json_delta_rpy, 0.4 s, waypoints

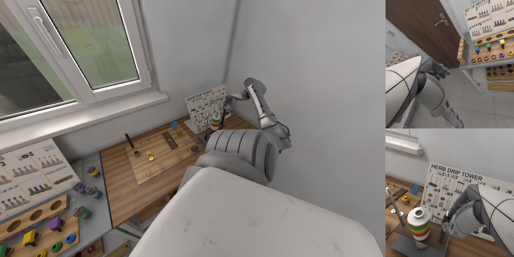R 171 -840 244, 25 33 -91, 84 -54 3, 3, tips 17 38 134, 17 66 135, 7 49 67, -11 47 60. L 451 509 373, 0 0 -100, -100 0 0, 104, tips 9 10 133, 25 -112 135, 6 -113 135, -11 -113 131. Base. Head -66 44. Camera 85 -76 775, 29 -66 -70, -91 -40 0

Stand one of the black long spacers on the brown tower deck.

{"right": {"position": {"x": -0.4, "y": 0.1, "z": 0.2}, "grip": 0.06, "thumb": {"thumb_x": -0.2, "thumb_y": -1.9, "thumb_z": 0.3}, "index": {"index_x": 0.0, "index_y": 2.0, "index_z": -0.1}, "middle": {"middle_x": -0.1, "middle_y": 0.0, "middle_z": 0.5}, "ring": {"ring_x": 0.0, "ring_y": -0.6, "ring_z": 0.3}}, "left": {"position": {"x": -0.3, "y": 0.1, "z": 0.1}, "rotation": {"roll": -0.1, "pitch": 0.0, "yaw": 0.0}}, "base": {"forward": 0.0, "left": 0.2, "turn_left": 0.0}}
